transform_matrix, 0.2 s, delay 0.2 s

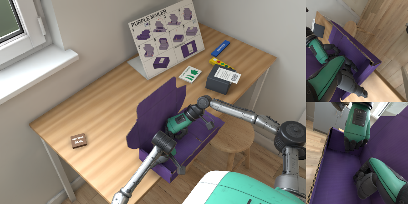R 615 -206 15, -1 14 -99, 30 94 13, 0, tips 21 44 80, 17 47 124, 6 44 75, -10 40 66, -23 39 59. L 563 -84 39, 29 39 -87, -13 92 37, 45, tips 15 3 126, 15 -71 125, 7 -43 74, -10 -40 65, -21 -39 59. Base. Camera 95 283 1014, 55 -40 -73, -59 -81 0
right matrix: -0.952 0.305 -0.008 0.615 0.300 0.943 0.141 -0.206 0.051 0.132 -0.990 0.015; gripper: 0.000; thumb: 0.021 0.044 0.080; index: 0.017 0.047 0.124; middle: 0.006 0.044 0.075; ring: -0.010 0.040 0.066; little: -0.023 0.039 0.059
left matrix: -0.948 -0.132 0.289 0.563 -0.009 0.921 0.390 -0.084 -0.317 0.367 -0.874 0.039; gripper: 0.045; thumb: 0.015 0.003 0.126; index: 0.015 -0.071 0.125; middle: 0.007 -0.043 0.074; ring: -0.010 -0.040 0.065; little: -0.021 -0.039 0.059
base: 0.000 0.000 0.000

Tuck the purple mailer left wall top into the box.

right matrix: -0.952 0.305 -0.015 0.614 0.300 0.944 0.135 -0.207 0.056 0.124 -0.991 0.008; index: 0.016 0.050 0.125; little: -0.022 0.039 0.059
left matrix: -0.949 -0.130 0.286 0.563 -0.007 0.919 0.395 -0.082 -0.314 0.373 -0.873 0.035; gripper: 0.037; thumb: 0.015 -0.002 0.126; index: 0.016 -0.066 0.124; middle: 0.007 -0.043 0.071; ring: -0.010 -0.041 0.063; little: -0.021 -0.040 0.057
